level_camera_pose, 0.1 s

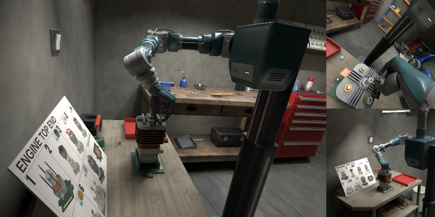R 21 243 652, 0 100 1, 95 0 30, 13, tips 15 27 124, 15 67 126, 7 43 74, -10 40 66, -22 39 60. Base. Camera 1265, 4 30 95, 99 -12 0
R505561413500600501595500530013t500500500i500500500m500500500r500500500l500500500 B500500500

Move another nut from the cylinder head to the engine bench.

R505561413500600501595500530012t500502500i500497500
